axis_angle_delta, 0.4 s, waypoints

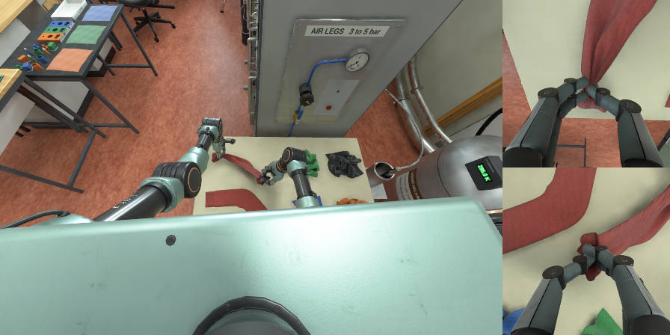R 402 -89 851, -5 42 -90, 96 25 6, 0, tips 0 5 142, 12 3 146, -12 17 144. L 571 123 846, 2 0 -100, -99 11 -2, 0, tips 0 10 145, 12 -4 147, -12 -4 147. Base. Head -4 66. Camera 127 -3 1654, 40 -3 -92, -7 -100 0

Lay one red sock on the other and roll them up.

right position: -0.6 0.0 0.4; rotation: -0.32 -0.54 0.78 0.8; thumb: 0.0 1.7 -1.1; index: 0.0 -1.8 -1.0; middle: 0.0 -1.1 -0.4
left position: -0.8 0.1 0.6; rotation: 0.10 -0.99 -0.07 0.4; thumb: 0.0 -2.4 -1.4; index: 0.0 1.9 -1.0; middle: 0.0 2.0 -1.1
base: -10.2 -2.3 4.9
head: 0.0 -0.2
